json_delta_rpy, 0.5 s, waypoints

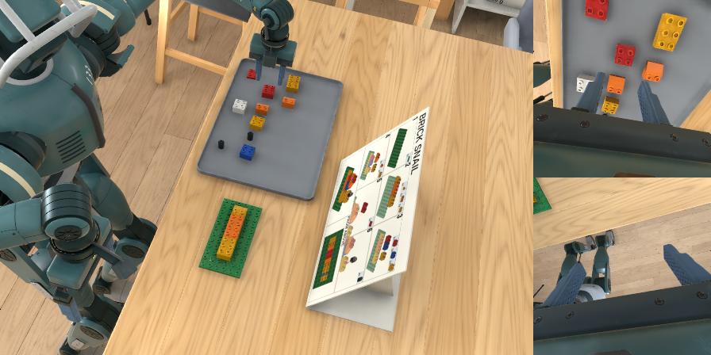R 325 -354 326, 0 0 -100, 0 -100 0, 110. L 421 420 90, 0 0 -100, 100 6 0, 47. Base. Camera 645 -718 1241, -10 58 -81, 96 28 8

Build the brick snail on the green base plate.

{"right": {"position": {"x": 0.1, "y": -0.1, "z": -0.1}}, "left": {"position": {"x": -2.0, "y": 21.3, "z": -28.4}, "rotation": {"roll": 0.2, "pitch": 0.0, "yaw": 0.0}}, "base": {"forward": -0.1, "left": 0.1, "turn_left": 0.0}}
